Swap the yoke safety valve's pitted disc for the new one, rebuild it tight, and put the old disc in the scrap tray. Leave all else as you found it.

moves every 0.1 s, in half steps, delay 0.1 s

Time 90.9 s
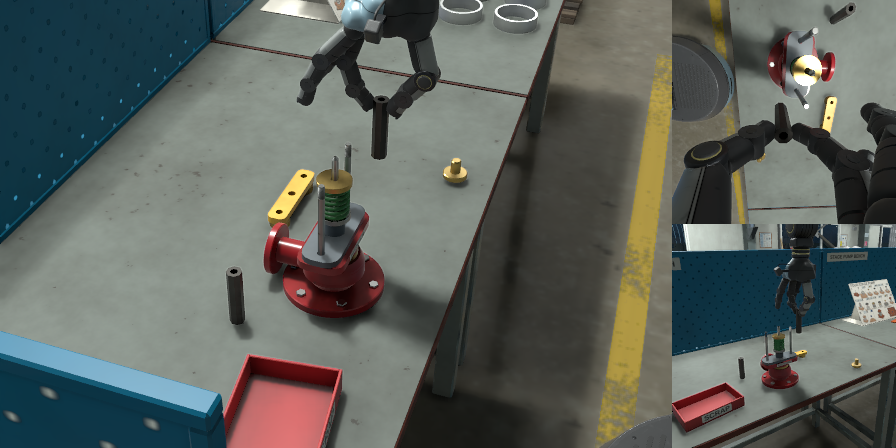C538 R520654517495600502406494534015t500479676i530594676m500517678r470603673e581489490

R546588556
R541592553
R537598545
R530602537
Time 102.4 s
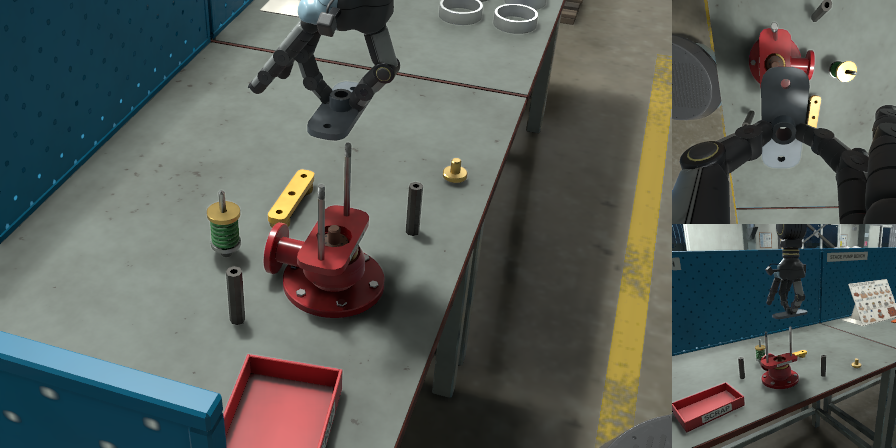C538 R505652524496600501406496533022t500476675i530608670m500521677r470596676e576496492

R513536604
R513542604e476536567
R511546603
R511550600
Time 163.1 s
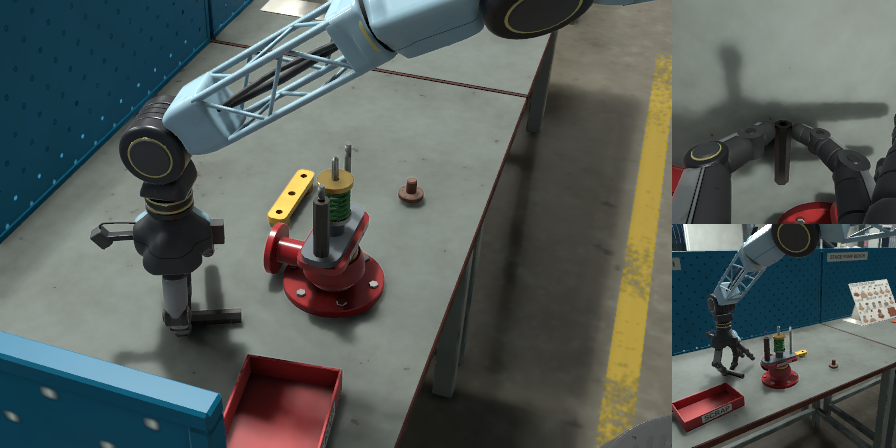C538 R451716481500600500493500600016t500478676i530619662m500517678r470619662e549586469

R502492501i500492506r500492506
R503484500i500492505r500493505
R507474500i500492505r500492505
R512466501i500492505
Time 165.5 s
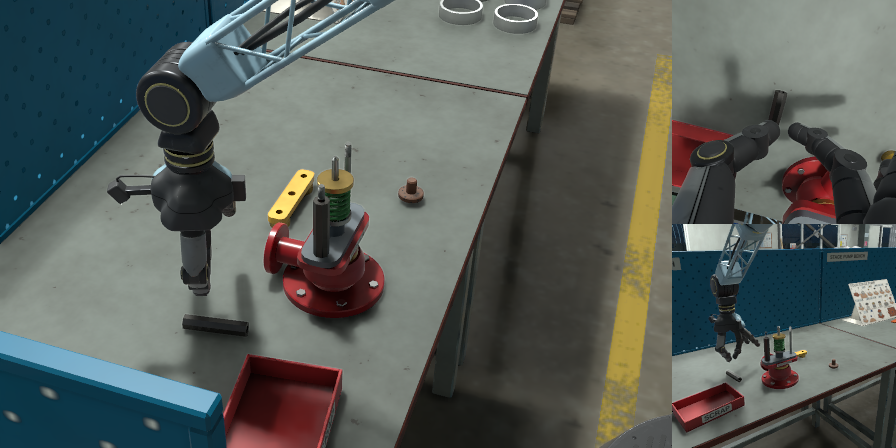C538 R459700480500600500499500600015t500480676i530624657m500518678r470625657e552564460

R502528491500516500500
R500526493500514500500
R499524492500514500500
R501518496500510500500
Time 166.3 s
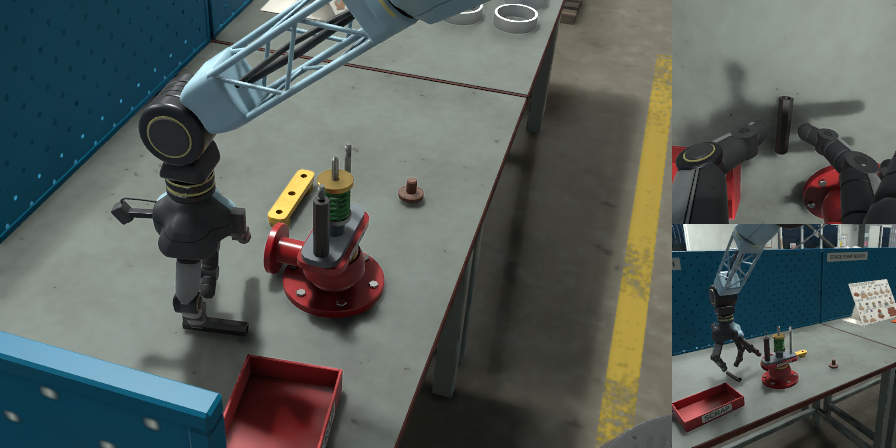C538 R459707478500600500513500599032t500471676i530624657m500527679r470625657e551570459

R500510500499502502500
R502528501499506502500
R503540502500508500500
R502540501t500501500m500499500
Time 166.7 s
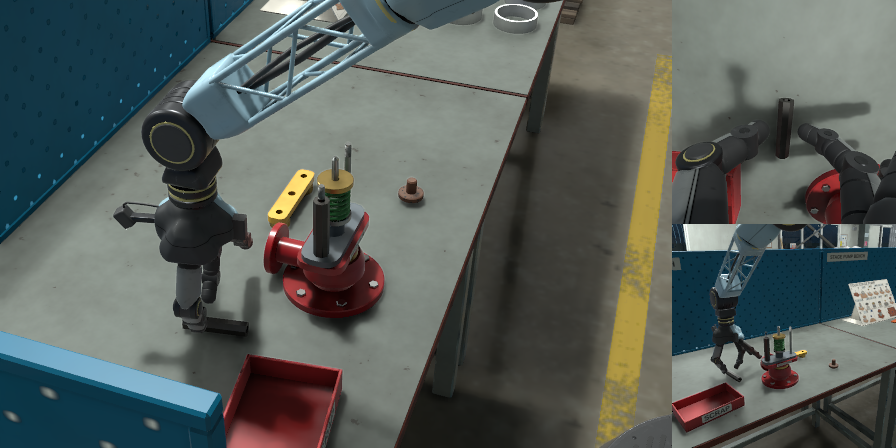C538 R459712478500600500516500599032t500471676i530624657m500527679r470625657e551574459

R501528498t500504500m500495500
R503516500t500506500m500494500
Rm500494500
Rt500506500m500494500
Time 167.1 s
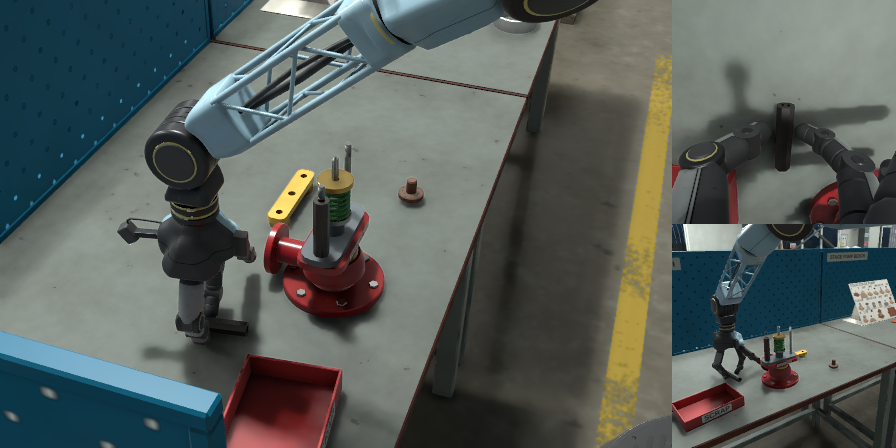C538 R459716478500600500517500599023t500475676i530624657m500521679r470625657e551577460

Rt500506500m500494500
R500500500t500505500m500494500
Rt500501499m500497498
Rt500511495i500497503m500482492r500497502
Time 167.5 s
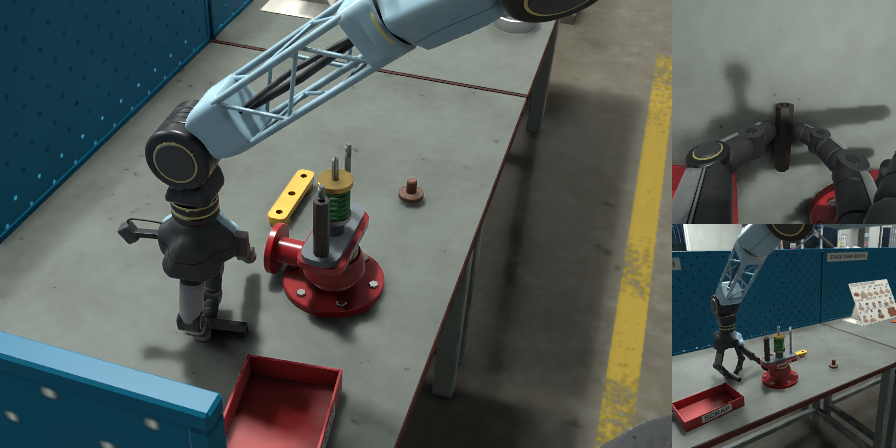C538 R459716478500600500517500599017t500478677i530624657m500518679r470625657e551577460

Rt500521490i500494505m500468483r500494505
Rt500526487i500493506m500461478r500493506
Rt500525488i500492506m500462479r500492506
Ri500492506r500492506
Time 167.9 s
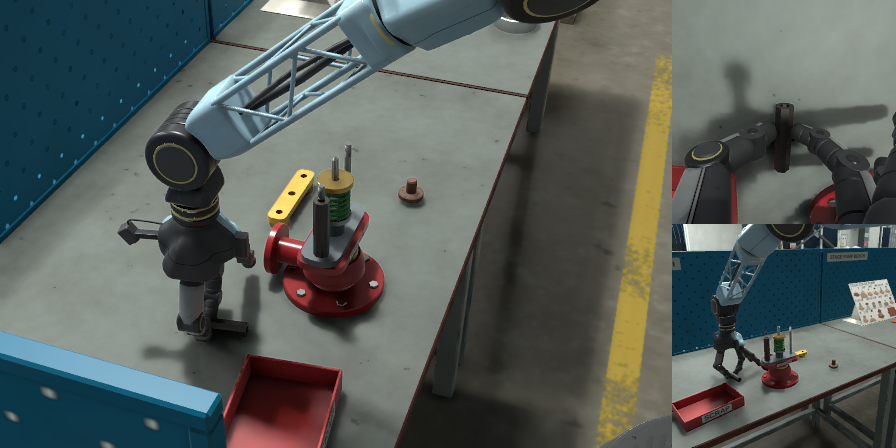C538 R459716478500600500517500599013t500480675i530618662m500517678r470618663e551578460

Rt500524489i500492506r500492506
Ri500492505r500492505
Ri500492505r500492505
R499496502i500492505r500492505
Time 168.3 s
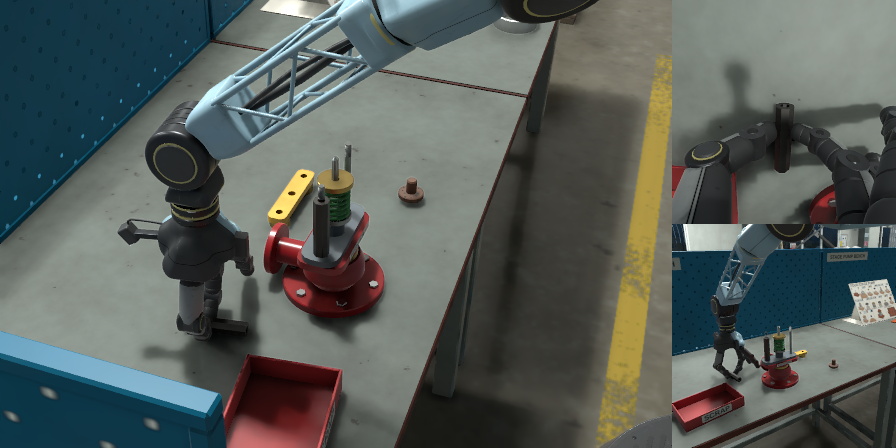C538 R459716478500600500517500599013t500480675i530608669m500517678r470607670e551578460

Ri500492505r500492505
Ri500492505r500492504
Ri500493504
hold
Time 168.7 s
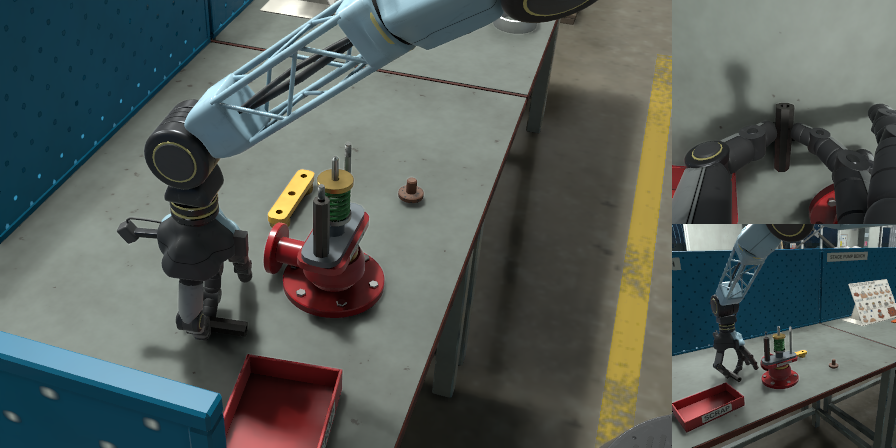C538 R459716478500600500517500599013t500480675i530599675m500517678r470598675e551577460

R500496500r500496501
R500486500
R500476500
R503472500
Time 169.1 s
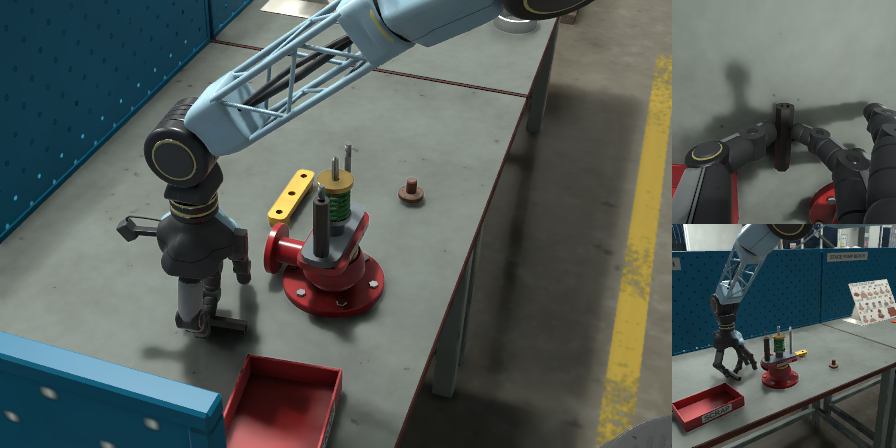C538 R459713478500600500517500599013t500480675i530597676m500517678r470594676e551575460

R503474500
R500482500
hold
hold
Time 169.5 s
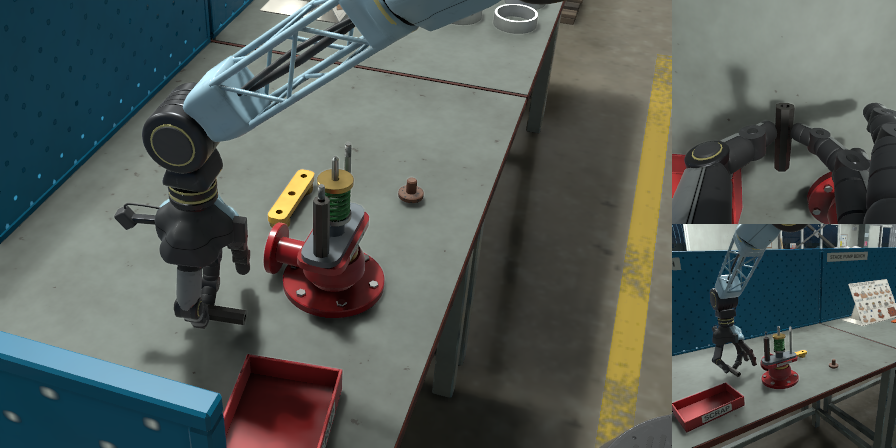C538 R459710478500600500517500599013t500480675i530597676m500517678r470594676e551572459

hold
hold
R502496501
R502484501
R502468501499500502500
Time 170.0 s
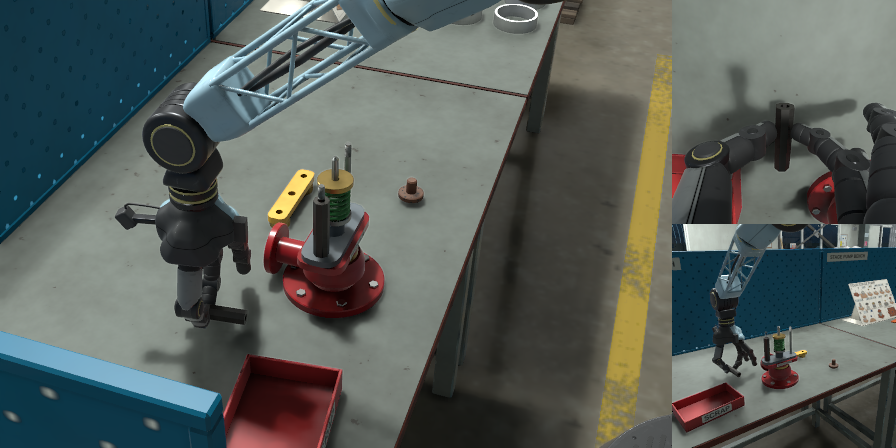C538 R459709478500600500517500599013t500480675i530597676m500517678r470594676e551571459

R502452504497494508500e505442496
R504442508492490514500e506420502
R508434513487484520500
R511426518485482524500
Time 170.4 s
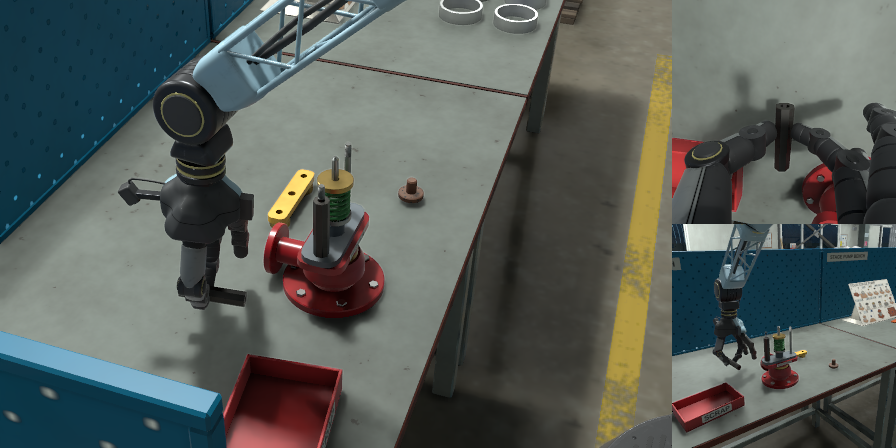C538 R460699479491599494510507599013t500480675i530597676m500517678r470594676e553556460

R515426523483480527500
R517428527483480527500
R517436530484480525500e516402613
R517442530485480524500e519420609
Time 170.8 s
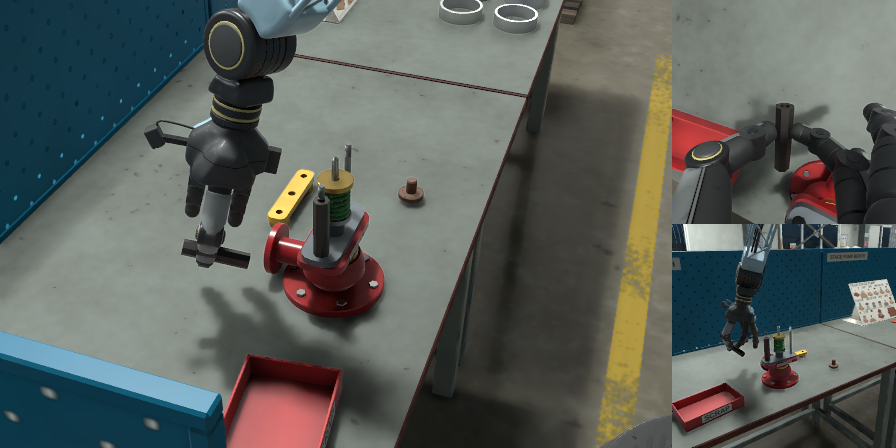C538 R462684484474595481493518598013t500480675i530597676m500517678r470594676e555532479

R519448531486482522500e520436601
R521450533486482522500e521448595
R521454535485482524500e521458585
R523458537485480524500e522468588
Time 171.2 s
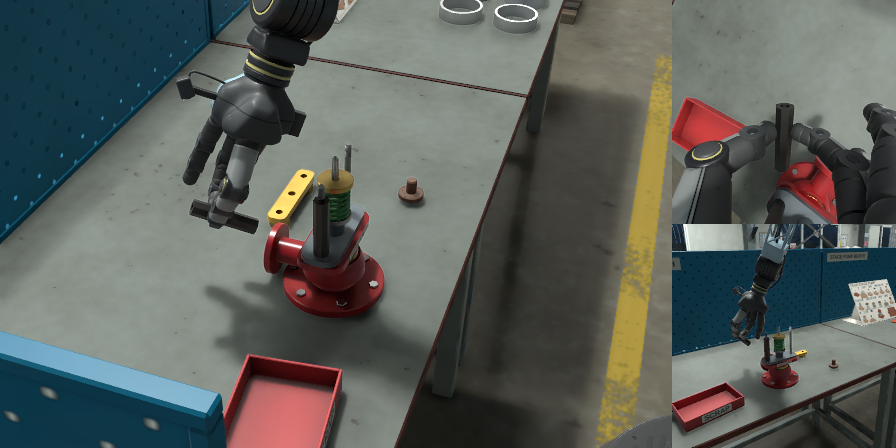C538 R466674490462587468477524594013t500480675i530597676m500517678r470594676e560520498

R524458538485480524500e523474597
R527458540484480525500e526480606
R530458544483480527500e526488603
R531462545481478529500e525496598
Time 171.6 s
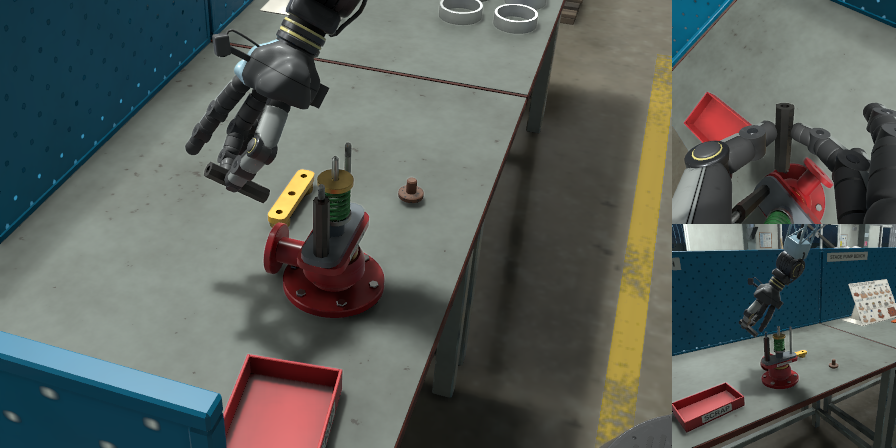C538 R471665497452575454460528587013t500480675i530597676m500517678r470594676e565515518

R534466545481476529500
R535470543481478529500
R537472545483478527500
R537476540483476527500e523528589
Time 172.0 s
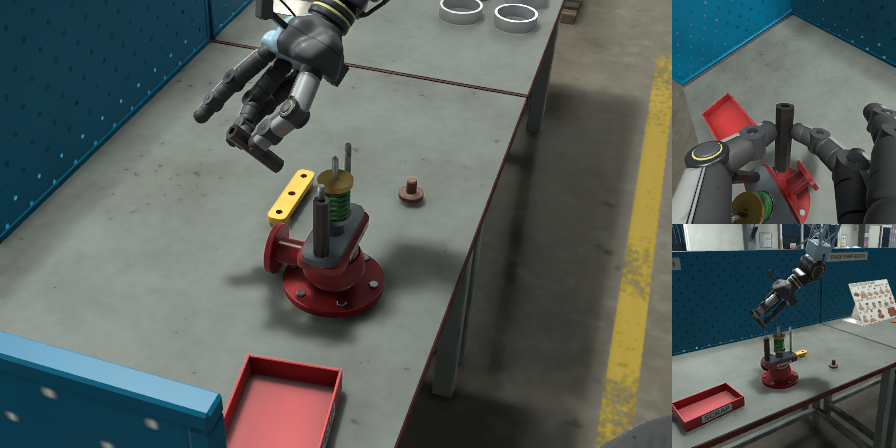C538 R478658506447558439442528577013t500480675i530597676m500517678r470594676e570516536

R539478539483476527500
R541482538480478527500
R541484535480478527500
R542488531483478527500
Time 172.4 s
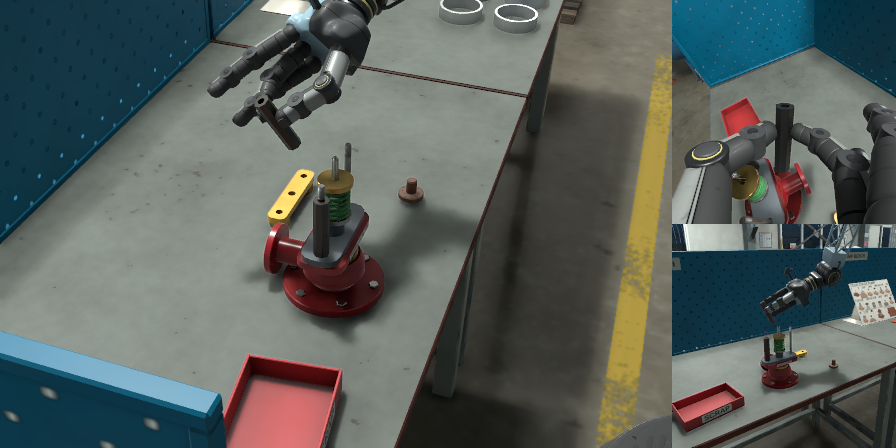C538 R486653513448540424426523563013t500480675i530597676m500517678r470594676e575523552

R543490527483478527500
R545494523481478529500
R545496520481478529500
R544498515483478527500
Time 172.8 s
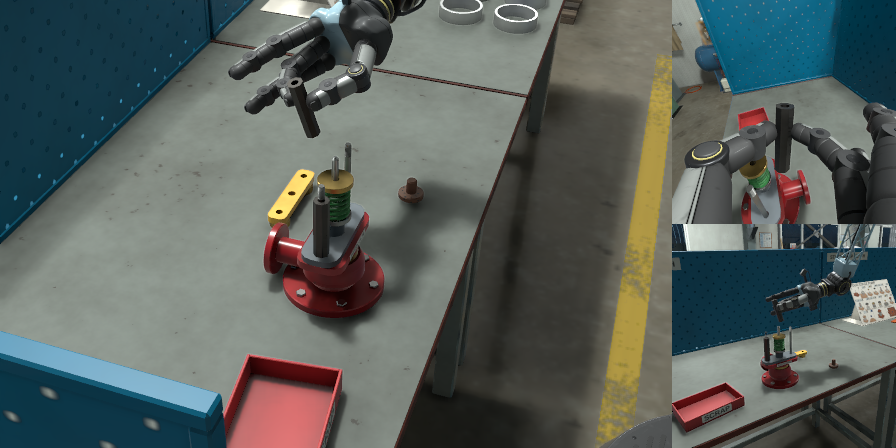C538 R495651518454520413414513549013t500480675i530597676m500517678r470594676e578533564

R544500508483478527500
R543502502485480524500
R541504498487484520500e500542520
R538502496492490511500
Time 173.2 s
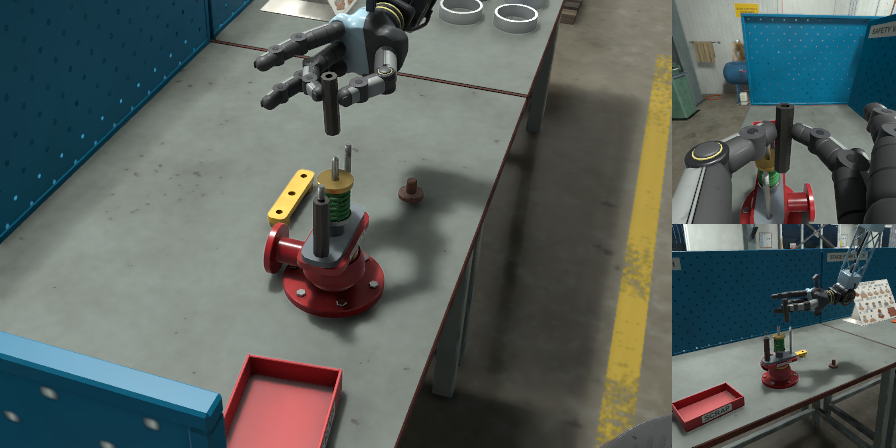C538 R504651519464504407407502536013t500480675i530597676m500517678r470594676e579544571

R534504491496494505500
R519500494499498502500
hold
hold
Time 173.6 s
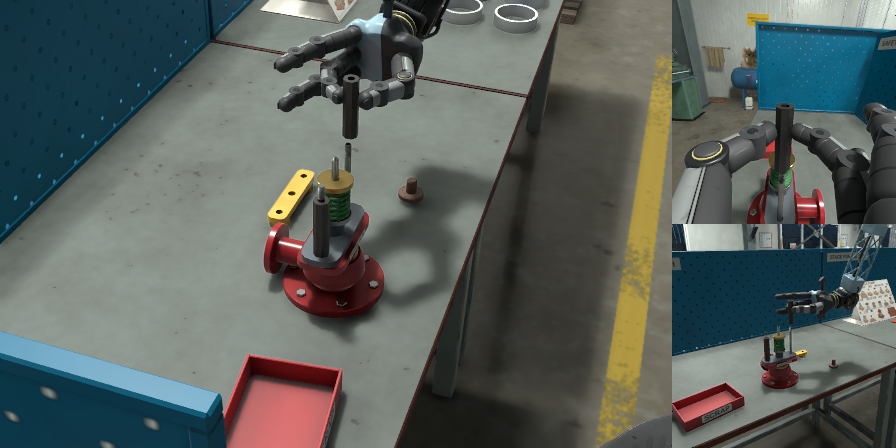C538 R509651518466502406406500534013t500480675i530597676m500517678r470594676e579544572

hold
hold
hold
R501502498497500500500
R500504497494500501500
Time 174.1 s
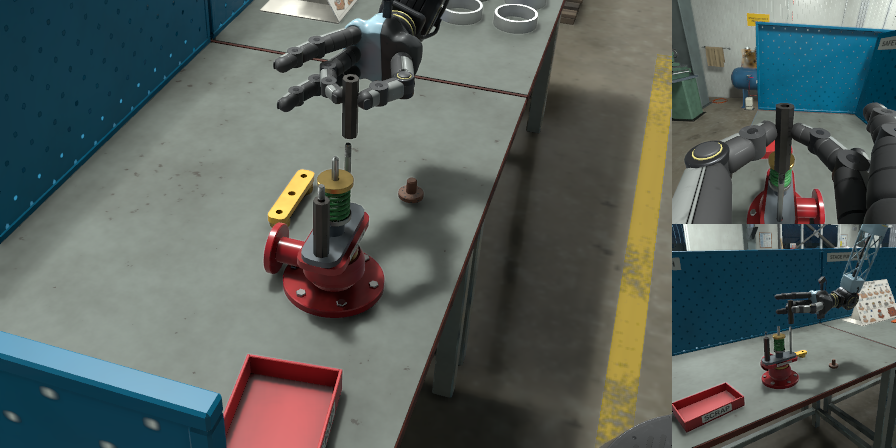C538 R508651518466501406406500534013t500480675i530597676m500517678r470594676e579545572

R498506499493500500500
R498506499
R501508498
R500506500i500499500m500461478
